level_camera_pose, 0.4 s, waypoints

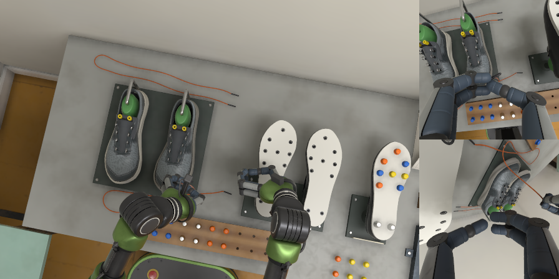R 78 1256 80, -64 63 44, -77 -46 -45, 3, tips 0 -11 129, 12 10 130, -12 10 131. L -83 1244 49, 8 88 47, 90 14 -42, 0, tips 0 4 128, 12 -5 131, -12 -4 130. Base. Camera 1452, -1 99 13, 100 1 0
R519814270436563544423454455003t500500500i500500500m500500500 L479811262508588547590514458000t500500500i500500500m500500500 B500500500

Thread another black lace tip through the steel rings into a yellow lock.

R518816271436563543423452457003 L472826270486581557586539467000t500498499i500502498m500502499
